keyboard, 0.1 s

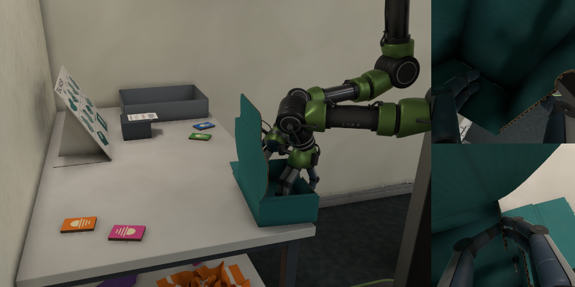R 110 520 1088, -58 82 1, 4 1 100, 0, tips 0 -7 143, 12 5 145, -12 6 145. L 215 532 926, -12 98 -17, 79 20 58, 82, tips 0 51 145, 12 -48 147, -12 -48 146. Base. Camera 1375, 0 38 93, 100 0 0

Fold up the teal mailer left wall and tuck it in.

L> d1 s2 q2 x3
